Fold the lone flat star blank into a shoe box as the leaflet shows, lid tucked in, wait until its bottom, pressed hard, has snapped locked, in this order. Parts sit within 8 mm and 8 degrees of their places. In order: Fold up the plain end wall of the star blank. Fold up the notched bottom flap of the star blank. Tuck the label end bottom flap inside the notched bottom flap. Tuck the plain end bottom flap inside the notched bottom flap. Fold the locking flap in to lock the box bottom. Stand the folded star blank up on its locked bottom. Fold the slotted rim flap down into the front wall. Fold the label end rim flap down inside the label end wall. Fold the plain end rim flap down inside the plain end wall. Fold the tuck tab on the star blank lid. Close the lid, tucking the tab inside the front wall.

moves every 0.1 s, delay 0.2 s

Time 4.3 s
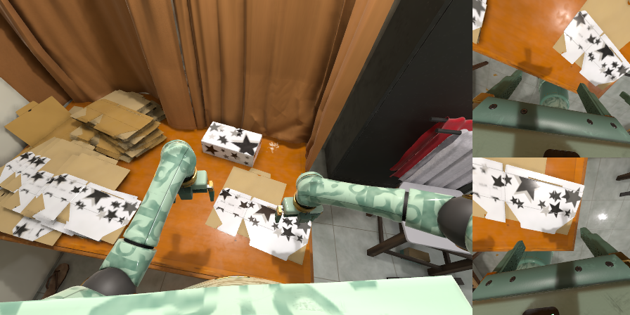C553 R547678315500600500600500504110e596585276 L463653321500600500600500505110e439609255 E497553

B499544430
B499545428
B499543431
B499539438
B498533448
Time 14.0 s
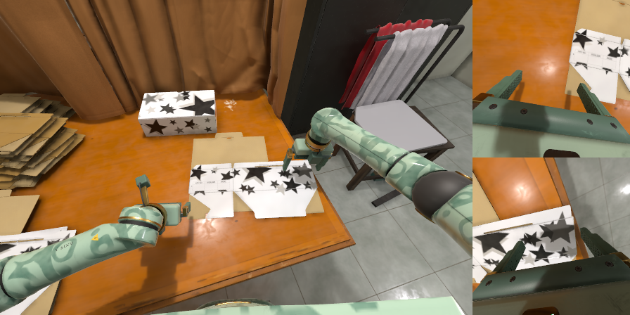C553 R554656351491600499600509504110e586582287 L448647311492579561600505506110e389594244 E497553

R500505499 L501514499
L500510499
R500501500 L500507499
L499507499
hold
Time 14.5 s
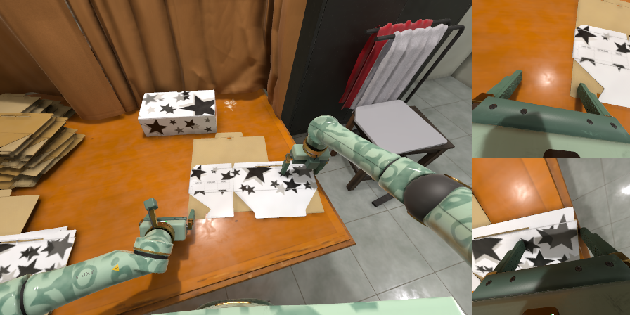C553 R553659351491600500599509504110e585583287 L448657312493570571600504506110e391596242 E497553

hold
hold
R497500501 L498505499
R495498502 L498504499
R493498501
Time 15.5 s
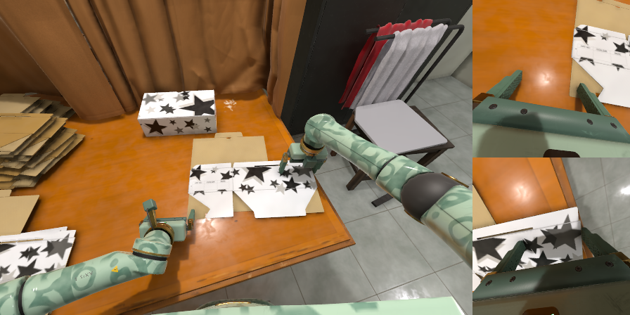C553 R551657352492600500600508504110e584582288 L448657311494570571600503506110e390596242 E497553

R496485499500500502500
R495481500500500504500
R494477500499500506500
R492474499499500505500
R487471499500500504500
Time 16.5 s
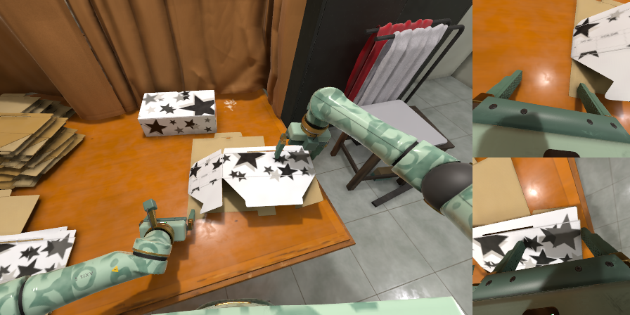C553 R541633351484599500599516505110e589576290 L449657311494570571600503506110e391596242 E497553

R464480498
R464485498
R466488499
R470492499
R478497499500500499500
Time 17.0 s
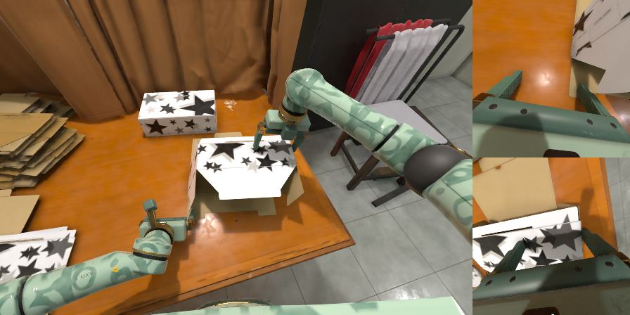C553 R522623350483599499598517505110e580572296 L449657311494570571600503506110e391596242 E497553

R485500499500500497500
R492500500500500496500
R496501500501500496500
R498504500
R500506500
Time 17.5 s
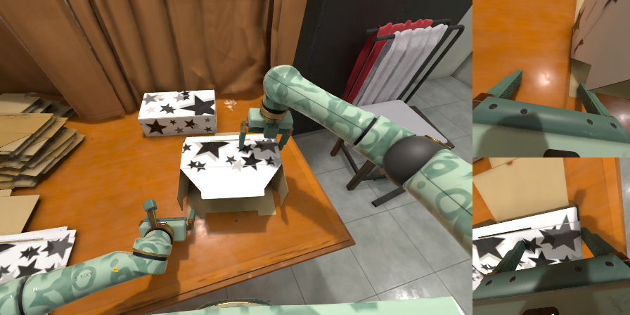C553 R515622350488599500599512505110e573571299 L449657311494570571600503506110e391596242 E497553

hold
hold
hold
R500505500
R498504500
L498500497
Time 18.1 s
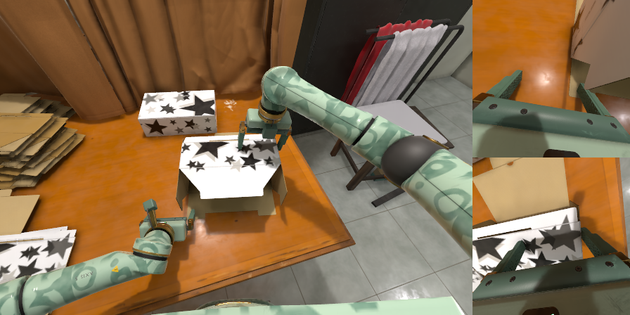C553 R514622350488599500599512505110e573571299 L449657311494570571600503506110e391596242 E497553

L498496493499498502500
R501503504 L502496483500496500500
R501502509 L507499474501494499500
R500502513 L508501477501492499500e512511484
R500502515 L508502486501492500500e514511491
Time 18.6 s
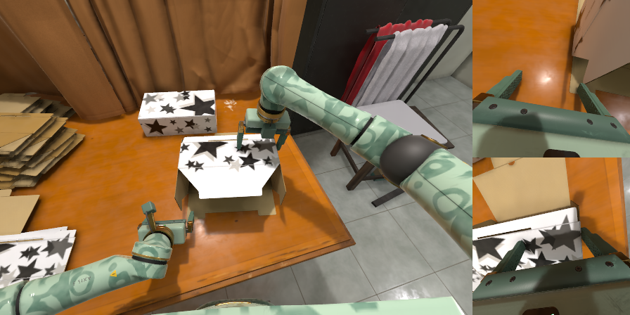C553 R514622351487599500599513505110e571570300 L449656305491570571599503510110e392598237 E497553

R501502515 L507502495500493501500
R501503513500500498500 L505501503500493500500
R501503508 L504500511500493500500
L503498515500493500500
R502504498 L500490508500492499500
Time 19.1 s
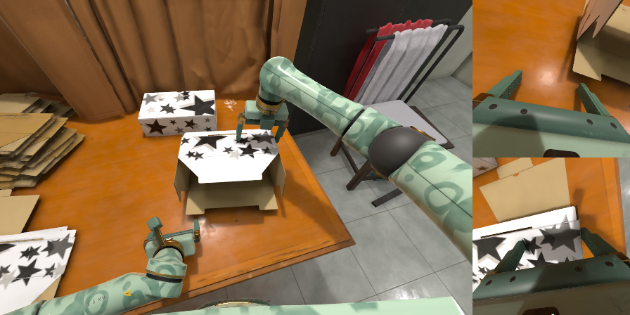C553 R513621358487599499599513505110e566568302 L453656302481570569597502524110e400604234 E497553

R502504495 L499481500501491498500
R502505491 L500480499503492499500
R503505488 L501485504504493501500
R503506486 L504489510505493502500e517506505
R503506487 L507492515506493503500
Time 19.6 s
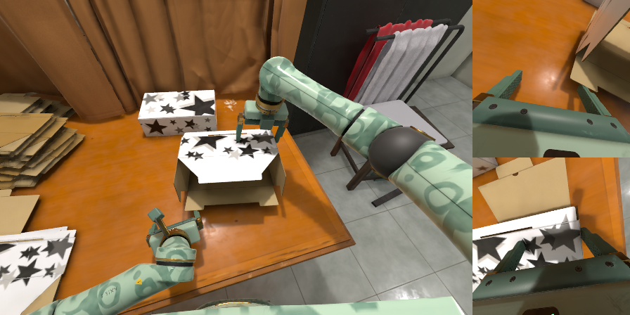C553 R513621356488599499599512505110e569569301 L453649305472568567592500538110e407607232 E497553

R502506489 L508497520507492504500
R502506493 L509503522508491504500
R502505496 L511505522508492504500
L512504520506493503500
L514503516503495502500
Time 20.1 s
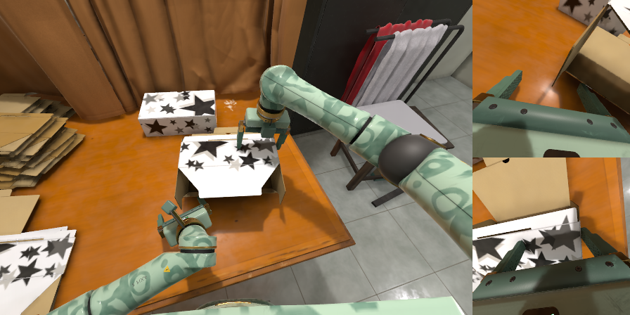C553 R514622350488599500599512504110e572571299 L457648314457557570585500552110e422611238 E497553

L514502512501496501500
L508501507
L503500502
hold
hold
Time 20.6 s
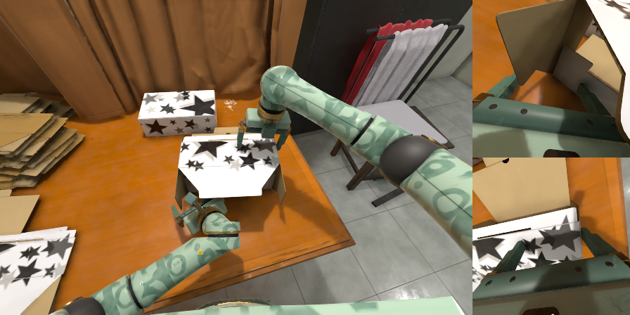C553 R514622350487599500599513504110e572571299 L462649321450553569581501559110e432611243 E497553

R501504498
L501499500499500500500
L507492500497499503500e510499505
L514483501495498506500
L518479502494498508500
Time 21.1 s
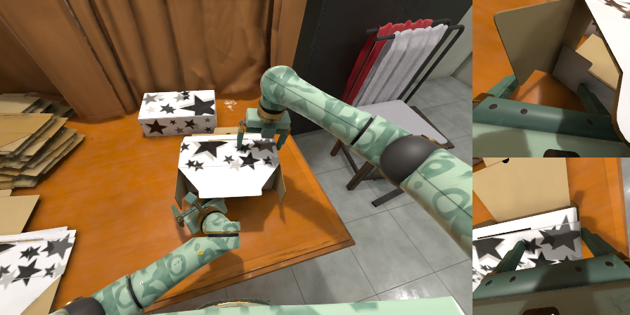C553 R514622350487599500599513504110e573571299 L463649321450554568581502559110e433611243 E497553

L519480502494499508500
L523488503496502505500
L528497505499507502500
L527501506500512500500e501497511
L524503506500516500500e490497513
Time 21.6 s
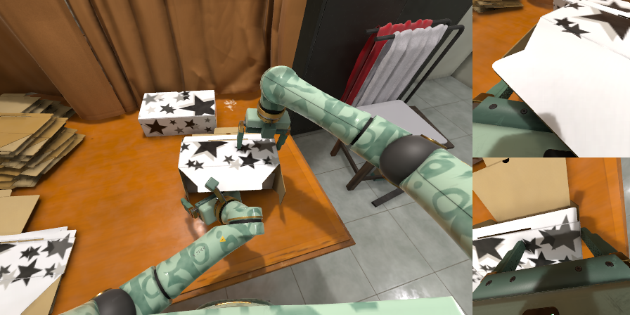C553 R514622350488599500599512504110e572571299 L474641322444553563580516557110e446610247 E497553

L520503506500518500500e483498512
L516502506500518499500e479497512
L512501507500518499500
L509500507500518500500
L506500507500518500500
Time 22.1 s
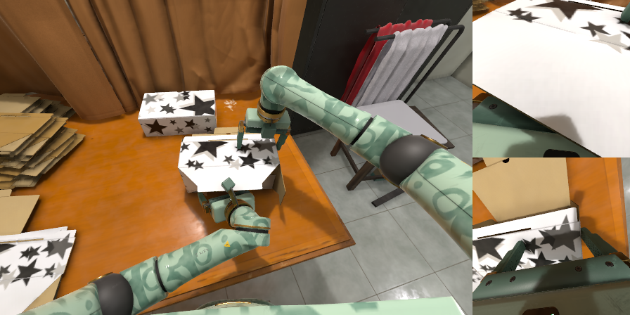C553 R514622350488599500599512504110e572571299 L486642326466553578594516530110e438608254 E497553

L504500507500518500500
L502500505499515500500
L501500503499512500500e479491512
L500500502
hold
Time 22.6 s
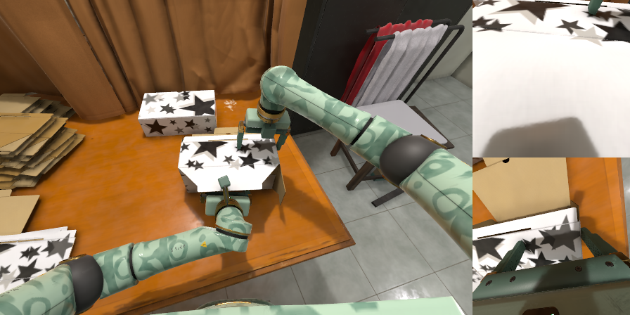C553 R514622350487599500599513504110e572571299 L488642329491553584599517500110e424604260 E497553

hold
L500499494500500500460
L500498488500501499460
R504500498 L498497485498504498460
R507496498500500499500 L497495483496508497460
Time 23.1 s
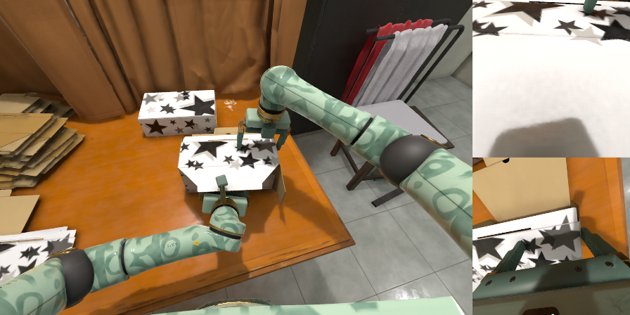C553 R514622350487599500599513504110e572571299 L488642327494554584599516496078e422604259 E497553

R508495496501507501500 L496493482495509496460e473492499
R509495492501514503500 L496492483496509496471e474491501
R508497489501517504500 L497491484495509496500e475490500
R507499489502518505500 L497491484495509496500e477490500
R506499490502518505500 L498490485495509495500
